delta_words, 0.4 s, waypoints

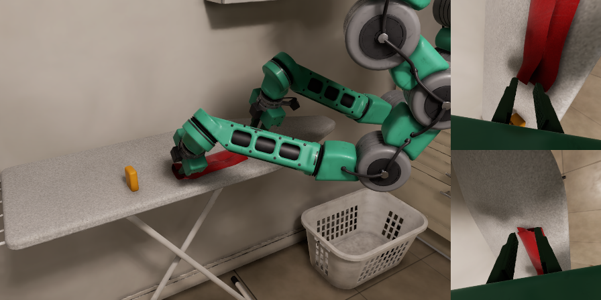R 92 492 1028, -21 90 38, 43 43 -79, 32. L -126 534 912, -33 73 60, 34 68 -64, 30. Base. Camera 1453, 0 47 88, 100 0 0

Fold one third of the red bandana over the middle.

R right 0 L left 9 down 15 away 18 tipaway 3 tipleft 1 B500500500
